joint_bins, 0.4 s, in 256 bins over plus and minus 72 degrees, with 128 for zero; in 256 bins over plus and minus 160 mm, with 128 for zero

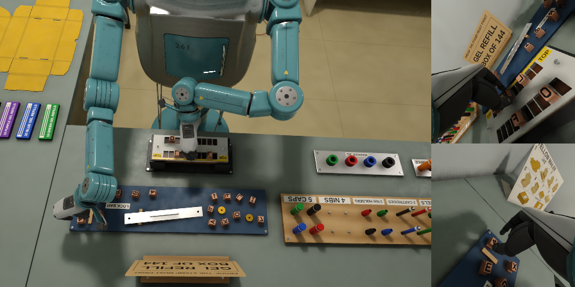R joints 61 7 -21 47 -16 -98 89, 627 -329 55, 0 0 -100, 11 -99 0, 14, tips 15 26 125, 15 68 126, 6 43 74. L joints 82 7 -100 109 38 -105 98, 416 4 82, 0 22 -97, -100 -1 0, 5, tips 15 -33 124, 15 -61 125, 7 -45 62. Torso joints 308. Base. Camera 860 -15 1017, -46 9 -89, 0 100 10

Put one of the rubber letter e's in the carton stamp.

128 128 128 127 128 129 129 39 128 128 128 128 128 128 128 128 128 128 128 128 128 128 128 128 0 128 131 129 128 126 129 128 128 128 128 128 128 128
